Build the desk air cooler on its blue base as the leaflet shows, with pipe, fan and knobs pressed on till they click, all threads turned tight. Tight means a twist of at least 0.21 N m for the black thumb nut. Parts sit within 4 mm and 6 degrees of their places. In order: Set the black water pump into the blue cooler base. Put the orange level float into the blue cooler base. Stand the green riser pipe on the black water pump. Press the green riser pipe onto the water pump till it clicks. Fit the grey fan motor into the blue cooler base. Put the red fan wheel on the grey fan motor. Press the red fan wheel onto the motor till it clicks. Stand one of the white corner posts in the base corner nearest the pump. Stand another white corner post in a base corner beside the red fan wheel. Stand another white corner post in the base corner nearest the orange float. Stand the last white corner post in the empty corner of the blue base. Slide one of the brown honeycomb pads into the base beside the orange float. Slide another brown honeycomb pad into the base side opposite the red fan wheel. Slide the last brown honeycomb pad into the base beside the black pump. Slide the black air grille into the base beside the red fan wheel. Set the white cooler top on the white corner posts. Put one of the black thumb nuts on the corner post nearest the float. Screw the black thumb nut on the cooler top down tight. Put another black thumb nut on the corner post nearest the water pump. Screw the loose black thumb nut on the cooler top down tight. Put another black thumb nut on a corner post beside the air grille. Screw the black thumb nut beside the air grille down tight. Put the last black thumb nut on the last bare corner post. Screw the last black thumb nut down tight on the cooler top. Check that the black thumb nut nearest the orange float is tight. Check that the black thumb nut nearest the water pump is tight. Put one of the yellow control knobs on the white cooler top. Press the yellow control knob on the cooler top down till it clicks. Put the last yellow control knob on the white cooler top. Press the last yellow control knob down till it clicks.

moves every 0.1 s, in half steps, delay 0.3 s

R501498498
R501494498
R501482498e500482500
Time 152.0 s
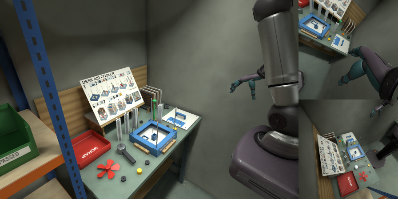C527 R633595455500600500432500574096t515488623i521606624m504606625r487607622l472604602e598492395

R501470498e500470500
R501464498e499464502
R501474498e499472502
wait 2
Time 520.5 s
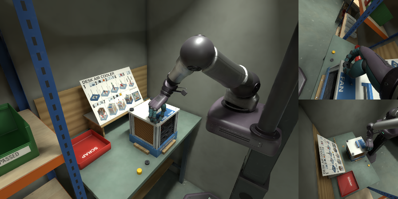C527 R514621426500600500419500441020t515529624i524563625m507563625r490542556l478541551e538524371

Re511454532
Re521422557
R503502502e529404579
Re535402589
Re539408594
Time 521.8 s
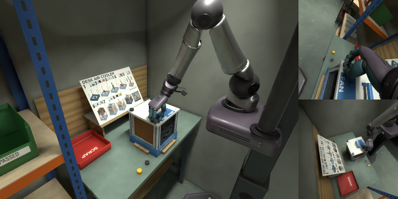C527 R514621426500600500419500441020t515529624i524563625m507563625r490542556l478541551e549497399

Re536478583
Re535484580
Re534488579
Re535492577
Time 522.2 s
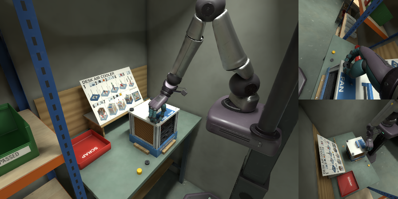C527 R514621426500600500419500441020t515529624i524563625m507563625r490542556l478541551e555491412

Re533494576
Re534498575
Re534502575
Re534504575
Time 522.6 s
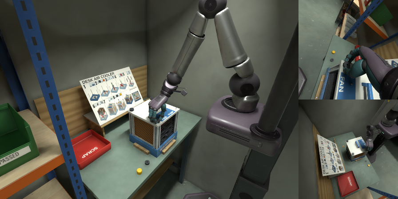C527 R514621426500600500419500441020t515529624i524563625m507563625r490542556l478541551e561489424

Re534508575
Re534510575
Re536514576
R503502502500506500500e535516573
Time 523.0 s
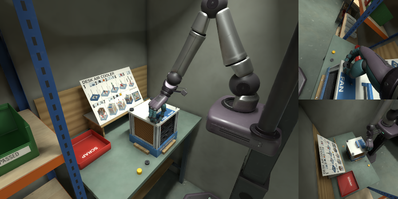C527 R514621426500600500419500441020t515529624i524563625m507563625r490542556l478541551e566488435

R501500503499518502500
R502500501499532502500
R502502501500542500500
R504502500501550498500
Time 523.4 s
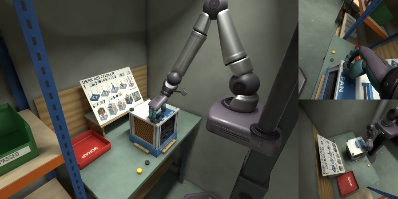C527 R514621426500600500419500442020t515529624i524563625m507563625r490542556l478541551e571490445

R504502500501556498500
R503502502501560498500
R503502502502564501500t503517496m499492497r500501499
R503502502502568501500
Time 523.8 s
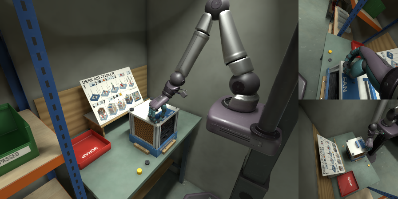C527 R513621426500600500408500460020t514528624i524563625m507563625r490542556l478541551e574490449

R503500502502576501500
R502500504502586501500
R505502503502592501500t504518495i499492498
R505502503502590501500
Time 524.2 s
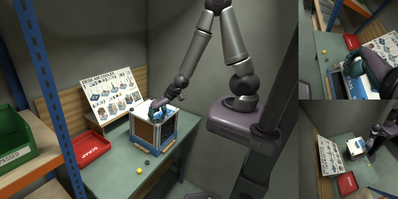C527 R513621426500600500400500492020t514528624i524562625m506563625r490543556l478541551e569486434

R505502503502586501500
R505502503503582499500
R505502503501576498500
R504502500500564500500
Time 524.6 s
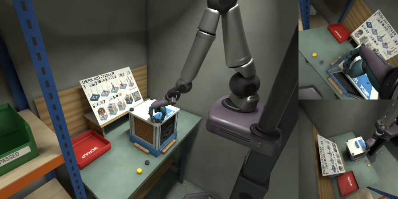C527 R513621426500600500407500536020t515528624i524563626m506563625r490543556l478541551e565485414

R504502500500550500500
R503502499501540503500
R502500501501536503500e507536404
R502500501501534503500e502522447
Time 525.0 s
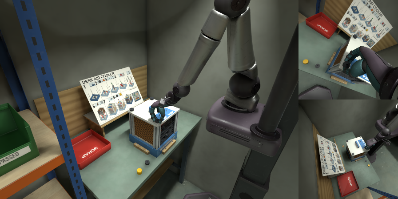C527 R514621426500600500427500568019t516529624i524563626m506562625r490543556l478541551e565488393

R502502501500532500500
R502502501500532500500
R502502501500532500500
R502502501500534500500
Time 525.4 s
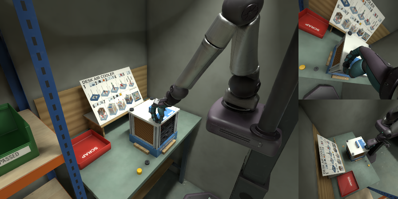C527 R513621426499600500441499581019t516529624i524563626m506563625r490543556l478541551e566493378

R501500503500560500500
R501500503500594500500e463508538
R503502502498626499500
R504502500498642499500e431528552
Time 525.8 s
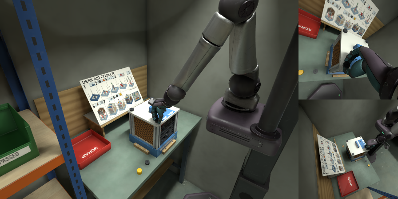C527 R513621426499600501455499589019t515529624i524563626m506563625r490543556l478541551e565491382

R505502499497650498500e422532574
R505502499497652498500
R504502500496650500500e427538589
R504502498498646499500e435538626
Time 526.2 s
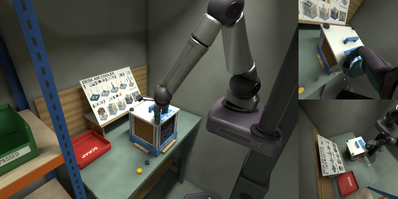C527 R513621427499600501514499599019t514528624i524562626m506562625r490543556l478541551e558493388

R503502499498642499500e447536676
R503502499498640499500e463540714
R503502502498640499500e487548736
R503500502497644501500e516560744
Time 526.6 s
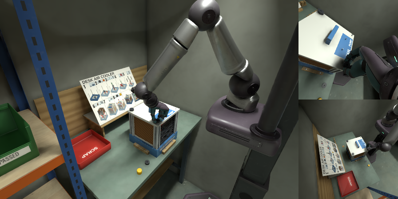C527 R514621426499600501579500561019t515528624i524563626m506562625r490543556l478541551e547498401

R503500502499648502500t502517495i498491497m500494498e544568742
R503500502499652502500e572572729
R503500502497654501500e596572708
R503500502497654501500e615564680
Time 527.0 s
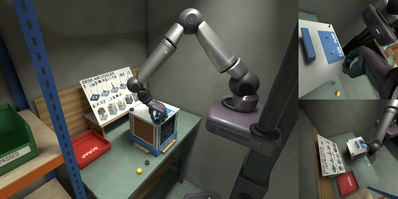C527 R514621426499600501600501493019t516528624i524563626m506562625r490543556l478541551e543504433

R503500502497654501500e631560657
R503500502497654501500e642556636
R503502502497654501500e649552617
R502500504499654502500e649540591
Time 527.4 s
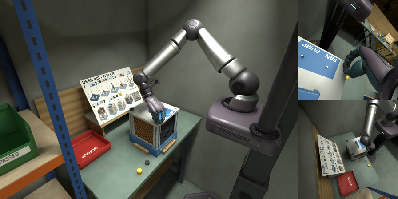C527 R514621426499600501566501425019t515528624i524562625m506562625r490543556l478541551e555513464

R502500504499652502500e636520562
R502500504499650502500e610484523
R503500502498634503500e572452490
R502500501495594504500
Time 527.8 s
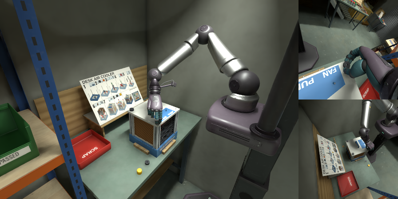C527 R514621426500600502494502400020t514529624i524563625m506563625r490543556l478541551e576520483

hold
hold
hold
hold
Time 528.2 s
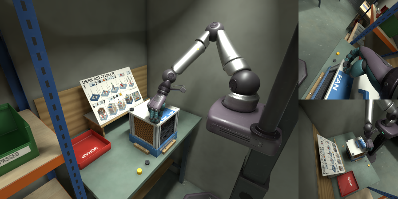C527 R513621426500600501435501424020t515529624i524564626m506564625r490543556l478541551e589517484

hold
R504498500501496498500t501510497i499493498m500495498
R504498500501490498500t500502500i500499500m500499500
R503498499500470500500t500498500i500502500m500502500
R503498499500446500500t500496500i500504500m500504500
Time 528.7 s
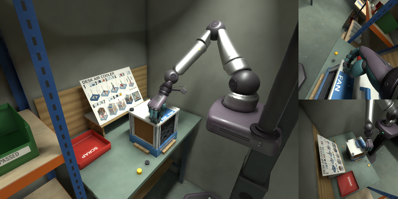C527 R513621426499600500431499428019t515529624i524564626m506564625r490543556l478541551e591515484

R503498499500410500500t500493500i499507500m500507500r500499501l500499501
R503498499500380500500m500507500r500499502l501497503
R503498499500360500500t500497500m500504500r500500505l501498505
R503498499500350500500i500500499r500499504
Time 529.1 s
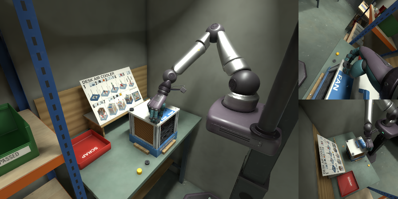C527 R514621427500600500440500420024t515527624i524567626m506566626r490543556l478541551e591520487

R502498497498346499500r500499507
R502498497498344499500m500499500l500500502
R502498497499342497500r500499504
R501498498501342498500l500500502
